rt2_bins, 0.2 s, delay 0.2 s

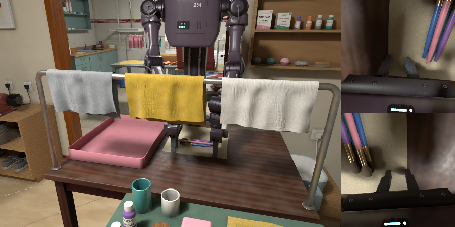R 499 4 13, 0 0 -100, 100 0 0, 32. L 498 179 13, 1 0 -100, -100 0 -1, 32. Base. Camera 1380 200 510, -91 -22 -35, -24 97 0

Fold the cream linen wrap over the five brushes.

0 128 128 127 128 127 128 190 127 128 127 128 128 128 191 128 128 128
